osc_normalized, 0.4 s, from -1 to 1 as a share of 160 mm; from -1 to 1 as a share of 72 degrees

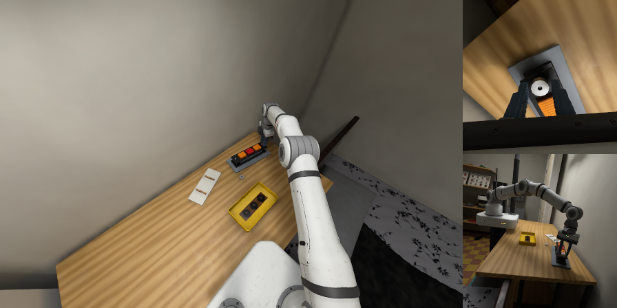R 583 531 965, 0 -1 -100, -54 -84 1, 32. Base. Head 45 50. Camera -21 204 1633, 46 45 -77, 71 -71 0

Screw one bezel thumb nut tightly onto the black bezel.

[0.003, -0.001, -0.004, 0.005, -0.003, -0.305, 0.65, 0.000, 0.000, 0.000, 0.000, 0.000]
